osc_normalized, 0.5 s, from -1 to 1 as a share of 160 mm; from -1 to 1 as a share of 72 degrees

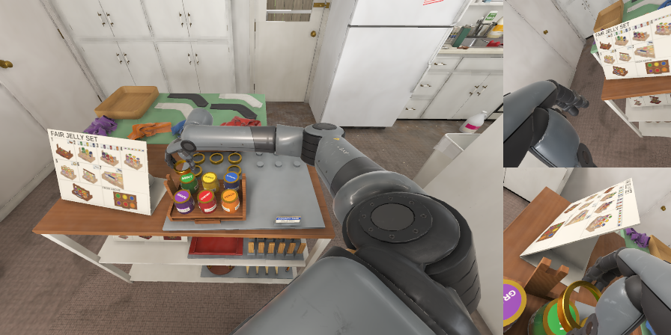R 679 -120 179, 0 -1 -100, 77 63 -1, 63, tips 17 7 124, 27 86 125, 6 87 125, -14 43 56. L 416 421 444, 0 0 -100, -100 0 0, 96, tips 17 13 122, 29 -106 123, 6 -107 125, -18 -107 121. Base. Head -35 46. Camera 117 -45 693, 57 -40 -72, -57 -82 0

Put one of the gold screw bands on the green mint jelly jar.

[-0.012, -0.004, -0.070, 0.021, -0.006, 0.000, 0.02, 0.000, 0.000, 0.000, 0.000, 0.008, 0.001, 0.000, 0.000, 0.000, 0.000, 0.000, 0.000, 0.000, 0.000, 0.000, 0.000, 0.000, 0.000, -1.00, 0.000, 0.000, 0.000, 0.000, 0.000, 0.000, 0.000, 0.000, 0.000, 0.000, 0.000, 0.000, 0.000, 0.000, 0.000, 0.000, 0.000]
